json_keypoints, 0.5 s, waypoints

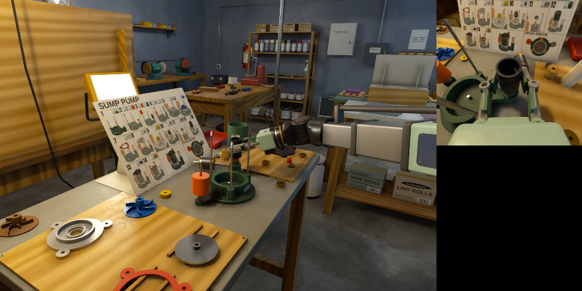R 779 -305 100, 90 26 -34, 28 -96 0, 40. Base. Camera 372 487 406, 49 -81 -32, -86 -52 2
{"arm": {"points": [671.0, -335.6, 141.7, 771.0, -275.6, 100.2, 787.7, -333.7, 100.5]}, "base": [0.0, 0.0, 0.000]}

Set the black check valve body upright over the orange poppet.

{"arm": {"points": [671.2, -335.7, 127.2, 773.0, -282.4, 85.8, 785.9, -327.1, 86.0]}}
